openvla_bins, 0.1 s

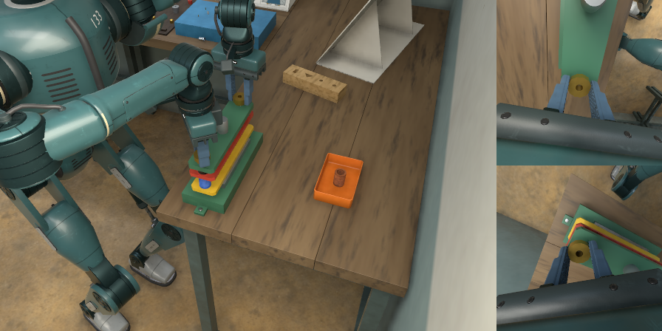R -94 -22 907, 1 71 71, -32 -67 67, 31. L -19 -159 1043, 2 70 71, -89 -31 33, 31. Base. Camera 765, -2 -71 -70

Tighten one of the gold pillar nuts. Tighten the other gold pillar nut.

128 128 128 130 157 156 51 128 129 128 128 157 157 51 128 128 128
